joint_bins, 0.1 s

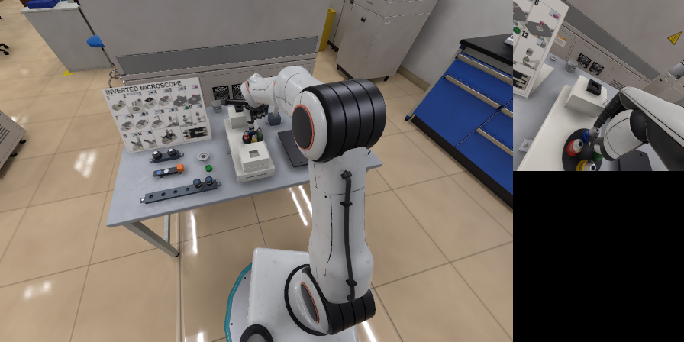R joints -22 26 93 -31 31 27, 722 246 841, 0 1 -100, 100 8 0, 8, tips 20 45 177, 23 85 178, 10 63 99, -14 59 87, -31 57 79. Torso joints 377. Base. Camera 15 163 1434, 59 5 -80, 9 -100 0

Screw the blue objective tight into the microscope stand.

128 128 128 128 128 128 25 128 126 128 129 129 128 128 128 128 128 128 128 128 128 128 128 128 128 128
